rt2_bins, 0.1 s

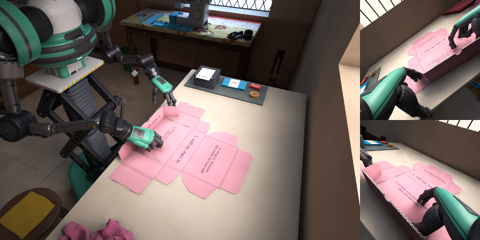R 442 -99 19, -4 34 -94, 97 24 5, 55, tips 18 10 125, 24 79 125, 6 79 125, -10 40 66, -21 39 59. L 388 120 44, 4 -14 -99, -99 15 -6, 80, tips 15 2 125, 23 -92 126, 6 -94 125, -10 -40 66, -21 -39 60. Base. Camera 805 -620 697, -30 69 -66, 92 40 0

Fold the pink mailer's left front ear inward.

0 128 128 128 128 128 128 88 127 129 128 128 128 128 128 128 128 128 128 128 128 128 128 129 122 129 130 131 140 53 128 124 129 127 131 128 128 131 128 128 128 128 128 128 128 128 128 128
